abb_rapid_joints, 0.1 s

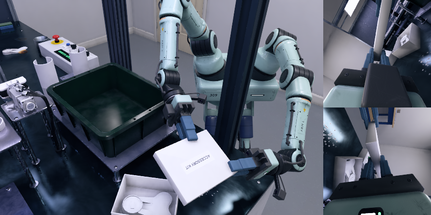R joints 18 20 -1 108 -56 -35 97, 535 -283 196, 92 26 -30, 22 31 93, 21. L joints -13 81 -7 39 -72 -66 -27, 595 -175 145, 33 -91 23, -21 -31 -93, 21. Torso joints 292. Camera 1037 -353 679, -80 -1 -60, -1 100 -1
T_ROB_R: MoveAbsJ [17.9,19.5,-1.0,108.5,-56.1,-35.2,97.0], vmax, fine, tool0;
T_ROB_R: g_MoveTo 20.6;
T_ROB_L: MoveAbsJ [-13.3,81.2,-6.6,38.9,-71.8,-66.1,-27.4], vmax, fine, tool0;
T_ROB_L: g_MoveTo 20.7;
Set_torso [292.0];

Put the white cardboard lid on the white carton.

T_ROB_R: g_MoveTo 16.7;
T_ROB_L: MoveAbsJ [-13.3,80.6,-6.5,40.1,-71.7,-66.0,-27.6], vmax, fine, tool0;
T_ROB_L: g_MoveTo 45.7;
